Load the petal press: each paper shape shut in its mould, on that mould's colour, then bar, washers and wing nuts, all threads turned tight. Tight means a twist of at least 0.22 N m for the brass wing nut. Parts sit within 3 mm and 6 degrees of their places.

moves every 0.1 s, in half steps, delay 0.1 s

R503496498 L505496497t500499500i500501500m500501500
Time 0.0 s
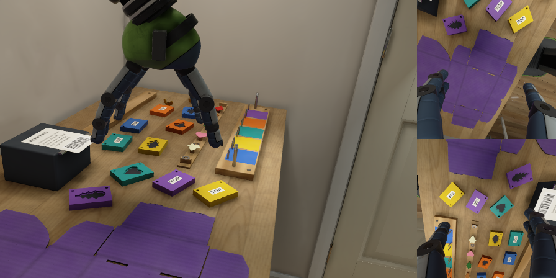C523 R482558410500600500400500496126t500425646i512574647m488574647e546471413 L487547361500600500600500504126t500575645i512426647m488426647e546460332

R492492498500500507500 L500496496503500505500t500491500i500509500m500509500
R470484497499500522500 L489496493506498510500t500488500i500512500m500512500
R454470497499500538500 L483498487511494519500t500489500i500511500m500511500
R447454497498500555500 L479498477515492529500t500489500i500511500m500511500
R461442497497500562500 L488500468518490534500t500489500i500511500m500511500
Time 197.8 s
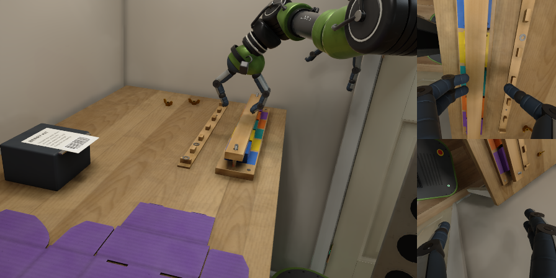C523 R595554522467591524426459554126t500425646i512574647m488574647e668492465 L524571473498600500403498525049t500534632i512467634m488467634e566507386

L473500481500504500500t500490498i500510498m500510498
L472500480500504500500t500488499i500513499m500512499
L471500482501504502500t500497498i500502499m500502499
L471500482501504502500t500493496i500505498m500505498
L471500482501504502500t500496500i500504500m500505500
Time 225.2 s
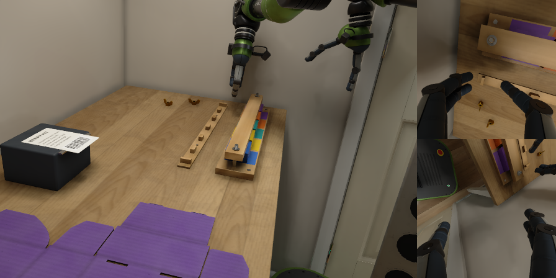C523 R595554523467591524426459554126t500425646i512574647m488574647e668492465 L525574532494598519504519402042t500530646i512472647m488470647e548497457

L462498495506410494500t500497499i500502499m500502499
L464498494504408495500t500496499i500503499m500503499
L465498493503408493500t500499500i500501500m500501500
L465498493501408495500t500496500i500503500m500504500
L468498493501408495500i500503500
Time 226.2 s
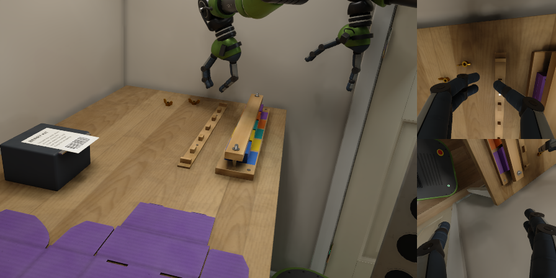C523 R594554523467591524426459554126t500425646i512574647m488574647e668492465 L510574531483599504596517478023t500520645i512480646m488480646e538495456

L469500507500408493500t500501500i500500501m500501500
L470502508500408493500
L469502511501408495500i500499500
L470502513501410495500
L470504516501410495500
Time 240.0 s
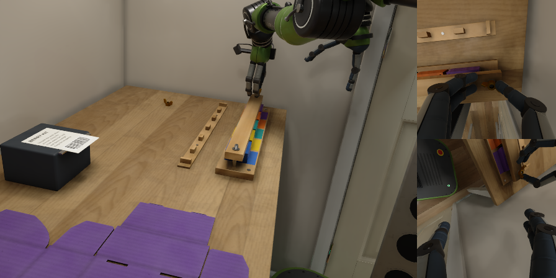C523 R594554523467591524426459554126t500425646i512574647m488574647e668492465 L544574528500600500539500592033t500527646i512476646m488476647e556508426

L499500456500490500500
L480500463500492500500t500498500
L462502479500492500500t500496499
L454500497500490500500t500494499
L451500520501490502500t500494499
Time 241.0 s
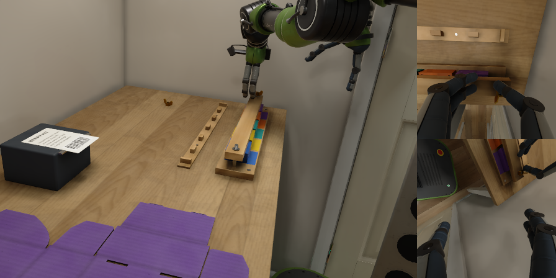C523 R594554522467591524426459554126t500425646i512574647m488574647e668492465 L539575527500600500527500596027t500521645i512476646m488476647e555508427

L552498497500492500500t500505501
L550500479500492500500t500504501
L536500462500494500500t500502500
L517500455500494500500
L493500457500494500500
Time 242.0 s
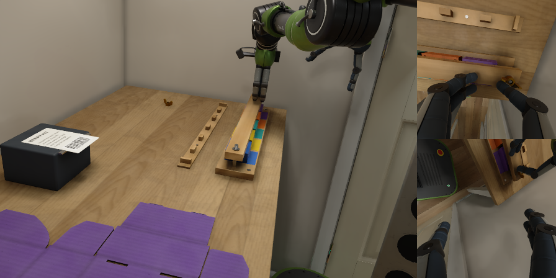C523 R595553522467591524426459554126t500425646i512574647m488574647e668492465 L542575521500600500517500598031t500524645i512476646m488476647e557509420

L489502544498494501500
L511500542t500503501
L534500529500496500500t500505501
L546500515t500506501
L546498498t500506501
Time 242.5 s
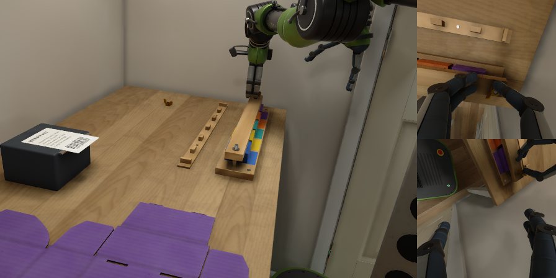C523 R594554523467591524426459554126t500425646i512574647m488574647e667492465 L541575528500600500514500599029t500522645i512476646m488476647e556508426

L540500485
L528500481500500500500t500501500
L519500484i500503500m500503500
L508500493t500495499i500502500
L499500505t500489497i500505498m500506498
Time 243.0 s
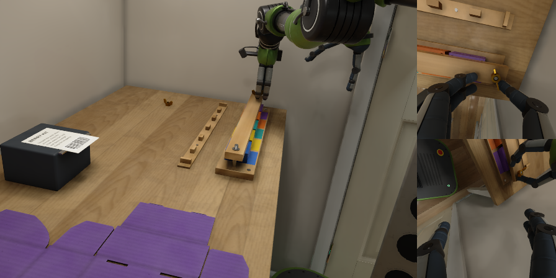C523 R595554523467591524426459554126t500425646i512574647m488574647e668492465 L547575526500600500513500599034t500529646i512477646m488477647e557509424

L490500518500500500500t500485495i500508497m500508497
L482498529t500486496m500508498
L482498529t500489497i500507499m500506499
L485498521t500492498m500505499
L490500511t500508504i500494503m500493502
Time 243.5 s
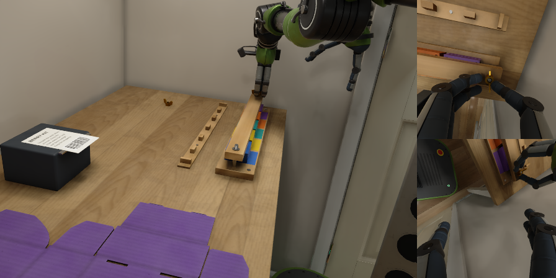C523 R595554523467591524426459554126t500425646i512574647m488574647e668492465 L545575530500600500513500599011t500514642i512486644m488486644e556508429

Lt500512505
Lt500513504
Lt500504501
Lt500499499
hold
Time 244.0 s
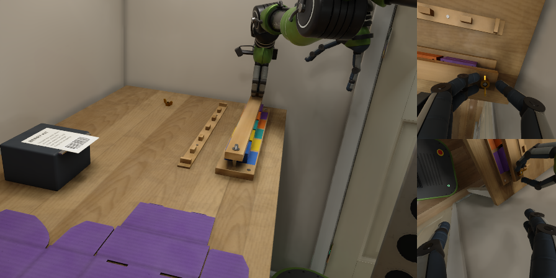C523 R595554522467591524426459554126t500425646i512574647m488574647e668492465 L544575531500600500513500599027t500523646i512480647m488479646e556508429

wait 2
L501488497
L499472498
L487440498500504500500t500497499i500503499m500502500
L468416501500510500500t500499500i500501500m500501500
L430416500498518501500t500496499i500503499m500502499
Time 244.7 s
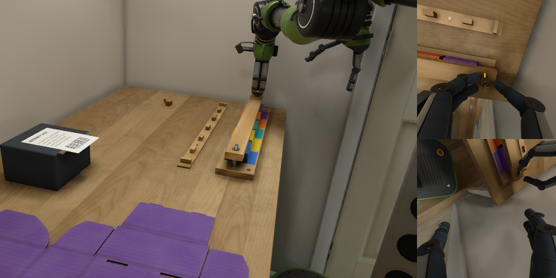C523 R595554523467591524426459554126t500425646i512574647m488574647e668492465 L543570531500600500514500599024t500521645i512480646m488480646e556508429

L392432499498526501500t500493498i500506499m500505499
L365458499498532501500t500500501i500499501m500500501
L348478500498536501500i500498501
L345492502497538502500i500496501
L344496500497540502500
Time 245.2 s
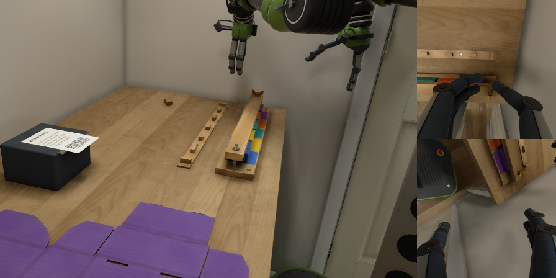C523 R595554523467591524426459554126t500425646i512574647m488574647e668492465 L520559531499600499533501594021t500520645i512481647m488481647e547505437

L344498500497540502500t500501500m500499500
L346498499498538501500
L351498500498534501500
L360498500498528501500
L390496498498520501500
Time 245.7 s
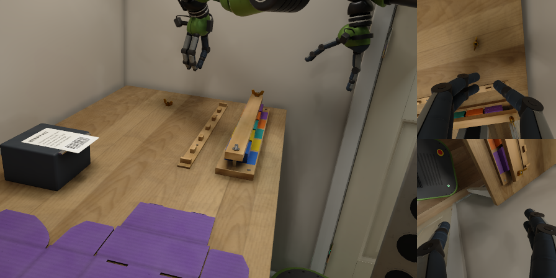C523 R594554523467591524426459554126t500425646i512574647m488574647e668492465 L489559532498600497557503582024t500521646i512480647m488480647e529495450

L422496498501514502500
L459496497
hold
hold
hold
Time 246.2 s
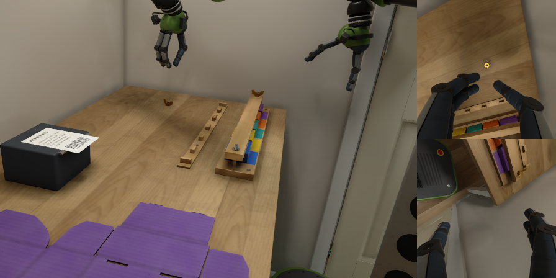C523 R594554522467591524426459554126t500425646i512574647m488574647e668492465 L476559532498600497563504577024t500521646i512480647m488480647e521490454

hold
L500500500
hold
hold
hold
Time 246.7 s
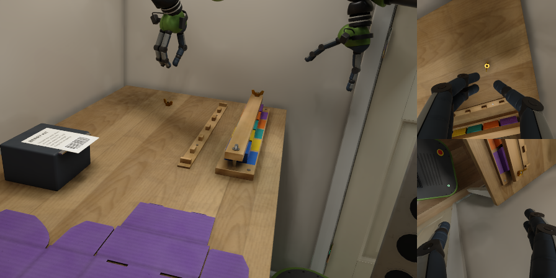C523 R594554522467591524426459554126t500425646i512574647m488574647e668492465 L476559532497600497563504577024t500521646i512480647m488480647e521490454

hold
hold
L503498498
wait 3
L502500499
R502508499e498510501 L502508499e498506504
R502522499e498524501 L502522499e498520504
R501542497e498540501 L502540499e498536504
R501558497e498550501 L501556497e498546504
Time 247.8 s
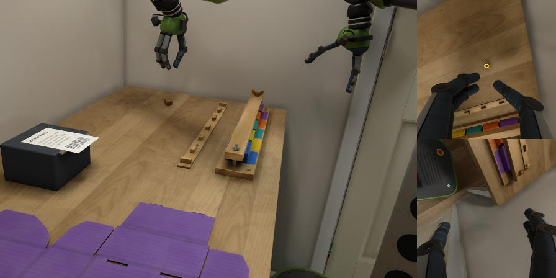C523 R595557523467591524426459554126t500425646i512574647m488574647e668495465 L476562532497600497563504577024t500521646i512480647m488480647e521493454

R501562497e498554501 L501560497e498550504
R502558499e498554501 L501558497e498550504
R502552499e500554500 L502552499500500500500e499550503
R502552499e500554500 L502550499e499552503
R501550497e500556500 L502550499e498554501
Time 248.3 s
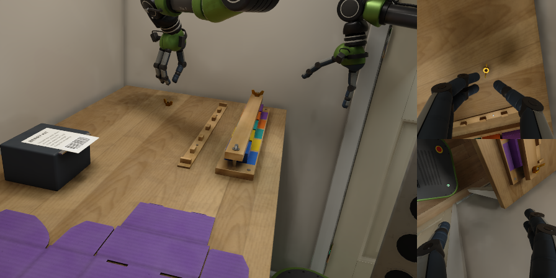C523 R595569523467591524426459554126t500425646i512574647m488574647e668505465 L476574532498600497563504577024t500521646i512480647m488480647e521503455

R501552497e500556500 L501552497e498554501
R501550497e500556500 L501550497e500554500
R502542499e500554500 L501542497e500554500
R502526499e500540500 Le500540500
hold
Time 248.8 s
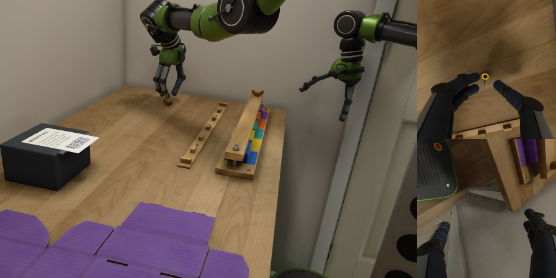C523 R595578523467591524426459554126t500425646i512574647m488574647e668516465 L476584532498600497563504577024t500521646i512480647m488480647e521514455

hold
L502500499
hold
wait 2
L501510497
L501520497
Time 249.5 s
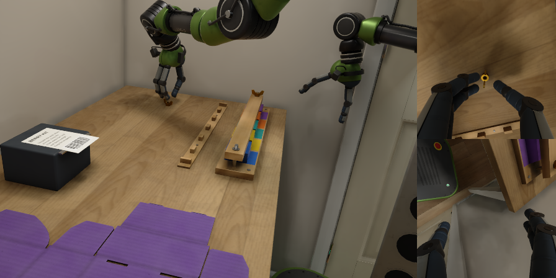C523 R595579523467591524426459554126t500425646i512574647m488574647e668517465 L476584532498600497563504577024t500521646i512480647m488480647e521515455

L501526497500502500500
L499526498
L499522498
L499516498
L500510500
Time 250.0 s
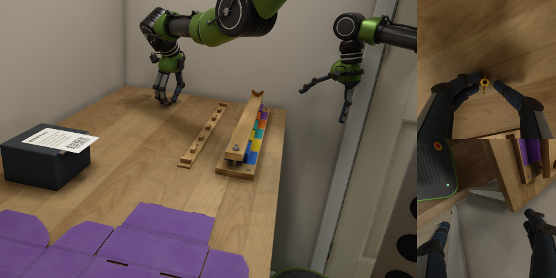C523 R595579523467591524426459554126t500425646i512574647m488574647e668517465 L476589532498600497564504577024t500521646i512480647m488480647e520514456

hold
hold
L501502497
hold
hold
Lt500502501
hold
L501500497
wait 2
Lt500502500
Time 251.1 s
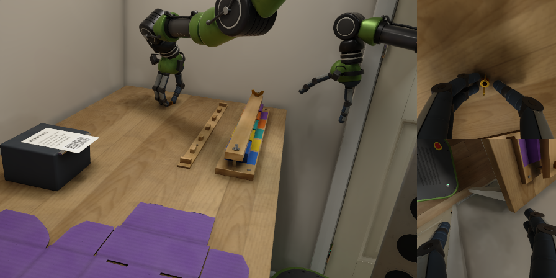C523 R595579523467591524426459554126t500425646i512574647m488574647e668517465 L475589532498600497564504577024t500521645i512480647m488480647e520513456

hold
hold
Lt500496500i500506500m500506500
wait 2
Lt500495500i500506500m500506500
Li500506500m500506500
Lt500495500i500506500m500506500
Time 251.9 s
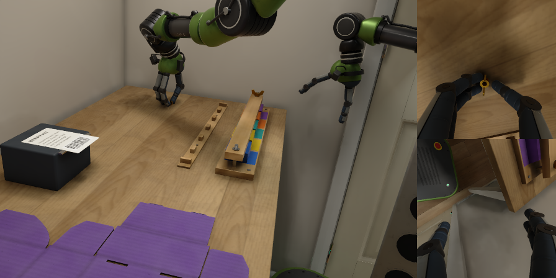C523 R595579523467591524426459554126t500425646i512574647m488574647e668517465 L476589532498600497564504577012t500516645i512487647m488487647e520513456

Lt500495500i500506499m500506499
Lt500499500i500502499m500502499
Lt500496498i500504498m500504498
Lt500495497i500504498m500504498
Lt500494497i500505498m500505498
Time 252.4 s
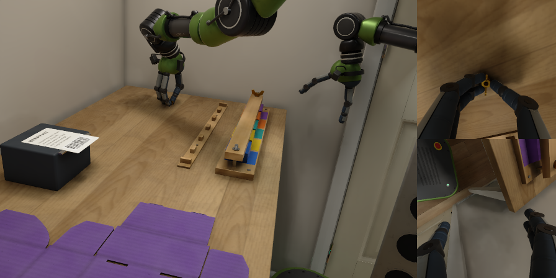C523 R595579523467591524426459554126t500425646i512574647m488574647e668517465 L476589532498600497564504577007t500515645i512490647m488491647e520513456

hold
Lt500495499
hold
hold
R501496497 L502496499
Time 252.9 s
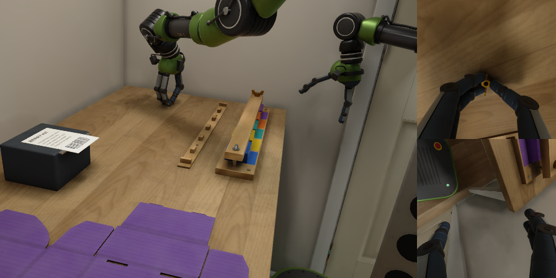C523 R595579523467591524426459554126t500425646i512574647m488574647e668517465 L476590532498600497564504577006t500514645i512490647m488491647e520513456

R501488497e499490503 L502488499e500488500
R501474497e499476503 L502474499e500474500
R502458499e498460501 L502456499e498458501
R502444499e498450501 L501442497e500450500
R502434499e498446501 L501432497e502446499
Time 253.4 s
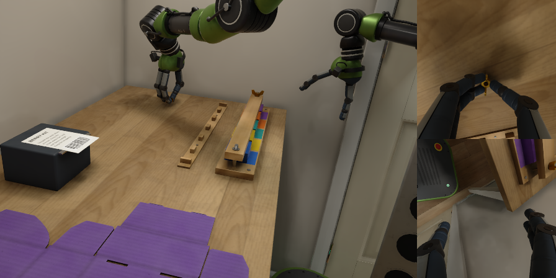C523 R595574522467591524426459554126t500425646i512574647m488574647e668512465 L476585532498600497564504577006t500514645i512490647m488491647e520508456

R501436497e498446501 L501434497e500444500
R501440497e498446501 L502438499e500444500
R499444498e498446501 L502444499e498444501
R500444500e498446501 L502444499e498444501
R502444499e498446501 L501444497e498442501
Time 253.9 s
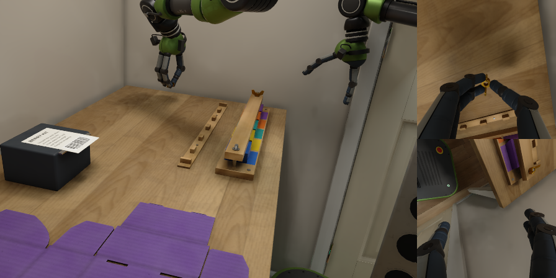C523 R594562522467591524426459554126t500425646i512574647m488574647e668500465 L476573532498600497564504577006t500514645i512490647m488491647e521497455

R502444499e500444500 L501442497e498442501
R501442497e500444500 L501440497e498442501
R501442497e498444501 L502442499e498442501
R501444497e498444501 L502444499e499442503
R502444499e498444501 L502444499e499442503
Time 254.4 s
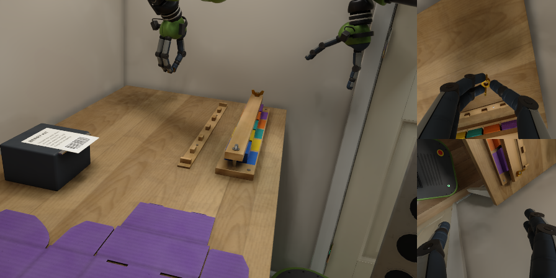C523 R594550522467591524426459554126t500425646i512574647m488574647e668489465 L476561532498600497564504577006t500514645i512490647m488491647e521486455

R502444499e498444501 L502442499e498442501
R502446499e498444501 L501446497e498442501
R501456497e498446501 L501456497e496440505
R501472497e498460501 L501470497e496456505
hold
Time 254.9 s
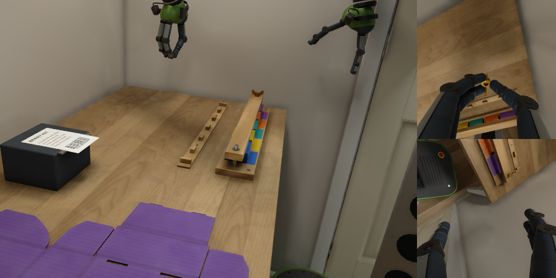C523 R594540522467591524426459554126t500425646i512574647m488574647e668478465 L476551532498600497564504577006t500514645i512490647m488491647e520474456

hold
hold
hold
L509498476501510502500
L519498447502524503500
L537500406503542505500t500494497m500503499
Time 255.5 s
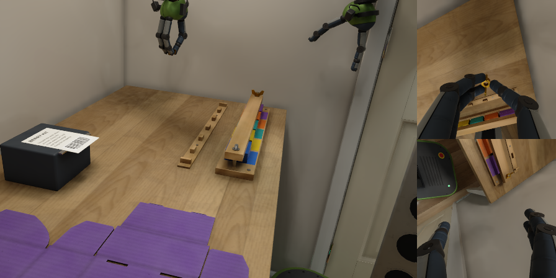C523 R594539523467591524426459554126t500425646i512574647m488574647e668477465 L476550530497600497566504575006t500514645i512490647m488491647e522476453

L551498374505556509500
L563498355504568514500
L568498348505574520500
R502498499 L571498346506578526500
L571500346507582531500
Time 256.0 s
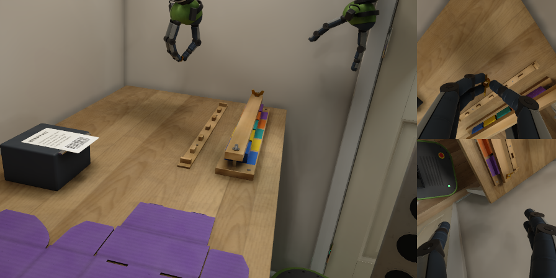C523 R594539522467591524426459554126t500425646i512574647m488574647e668477465 L486550505488599504590509542006t500513644i512490647m488490647e539491430

L570500349505582536500
L570500351504584537500
L568500352499584538500
L566500353494584536500
L566500353487584533500
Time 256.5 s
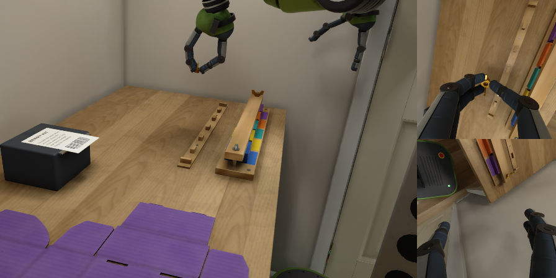C523 R594539522467591524426459554126t500425646i512574647m488574647e667477465 L500550475470593520594533487006t500513644i512490647m488490647e565495405

L566498353481586527500
L565500354475586520500
L561506356468584512500
L555520362461582500500
L549536371455578492500
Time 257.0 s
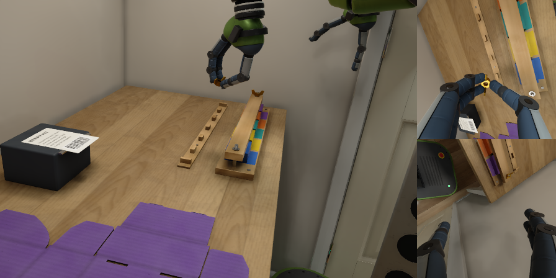C523 R595539522467591524426459554126t500425646i512574647m488574647e668477465 L513550446470592526563540433006t500513644i512490647m488490647e587488388

L539564390454572478500
L530586414457562470500
L518584445465546469500
L508568470476530475500
L503544486486516485500
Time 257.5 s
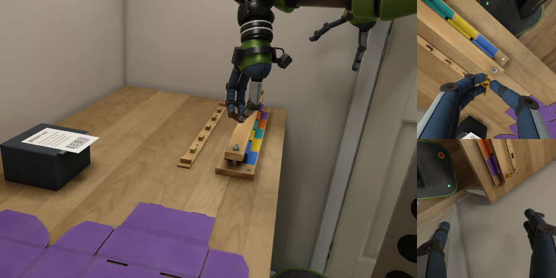C523 R595538522467591524426459554126t500425646i512574647m488574647e668477465 L521563427494599509530510405006t500513644i512490647m488490647e587488390

L501530495493508492500
L501516497t500495499m500505498
L500510500
hold
hold
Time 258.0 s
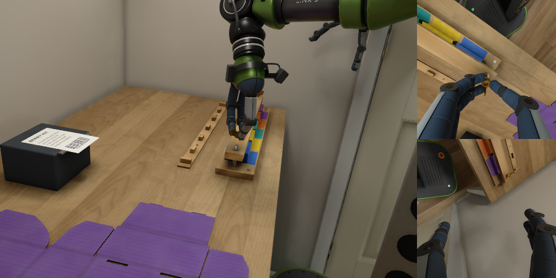C523 R595539522467591524426459554126t500425646i512574647m488574647e668477465 L521569425499600504525505403006t500514645i512490647m488491647e585489392

hold
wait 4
L498500501
hold
hold
hold
